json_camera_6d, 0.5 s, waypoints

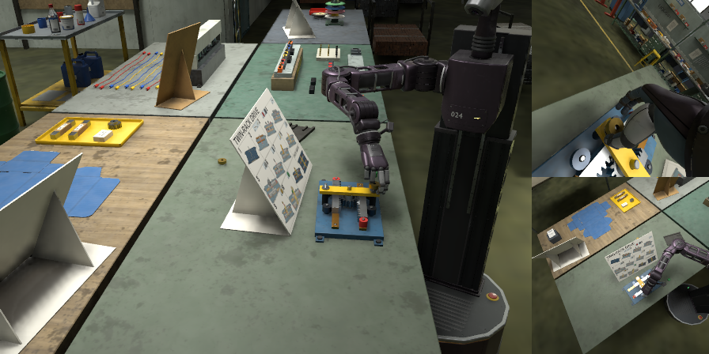R 302 24 1346, 2 89 46, 20 45 -87, 44, tips 12 10 105, 19 66 105, 5 65 105, -8 33 55, -18 32 50. Base. Camera 739, -2 -89 -46
{"arm": {"position": [0.302, 0.024, 1.346], "rotation": [0.979, -0.109, 0.172, 0.203, 0.451, -0.869], "gripper": 0.044, "thumb": [0.012, 0.010, 0.105], "index": [0.019, 0.066, 0.105], "middle": [0.005, 0.065, 0.105], "ring": [-0.008, 0.033, 0.055], "little": [-0.018, 0.032, 0.050]}, "base": [0.000, 0.000, 0.000]}

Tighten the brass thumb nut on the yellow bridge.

{"arm": {"position": [0.313, 0.036, 1.322], "rotation": [0.979, -0.109, 0.174, 0.204, 0.450, -0.870], "gripper": 0.037, "thumb": [0.013, 0.017, 0.104], "index": [0.019, 0.066, 0.105], "middle": [0.005, 0.065, 0.105], "ring": [-0.008, 0.034, 0.055], "little": [-0.017, 0.032, 0.050]}, "base": [0.000, 0.000, 0.000]}
